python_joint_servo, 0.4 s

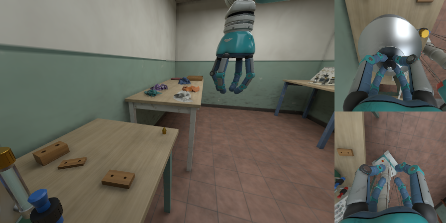R joints 75 90 -66 123 -77 87 42, 363 -358 333, -1 1 -100, -99 -15 1, 33, tips 0 -23 123, 23 0 123, 0 23 123, -23 0 123. L joints 89 56 -65 86 -81 101 -35, 507 242 394, 0 0 -100, 7 -100 0, 21, tips 0 16 122, 17 0 122, 0 -18 123, -17 0 122. Torso joints 500. Base. Camera 157 -47 393, 80 -48 -35, -51 -86 0
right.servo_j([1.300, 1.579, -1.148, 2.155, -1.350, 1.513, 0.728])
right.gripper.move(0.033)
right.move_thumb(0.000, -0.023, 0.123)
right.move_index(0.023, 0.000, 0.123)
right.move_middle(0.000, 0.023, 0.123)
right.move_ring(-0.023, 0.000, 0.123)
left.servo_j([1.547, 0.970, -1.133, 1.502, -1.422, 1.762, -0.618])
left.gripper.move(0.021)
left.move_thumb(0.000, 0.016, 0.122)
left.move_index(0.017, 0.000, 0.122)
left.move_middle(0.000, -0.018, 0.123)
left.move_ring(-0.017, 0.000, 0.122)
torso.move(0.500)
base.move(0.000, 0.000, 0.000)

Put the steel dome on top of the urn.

right.move_thumb(0.000, -0.024, 0.123)
left.servo_j([1.529, 0.970, -1.138, 1.515, -1.434, 1.744, -0.614])
left.gripper.move(0.006)
left.move_thumb(0.000, -0.012, 0.101)
left.move_index(-0.020, -0.002, 0.093)
left.move_middle(0.000, 0.021, 0.090)
left.move_ring(0.019, -0.002, 0.093)
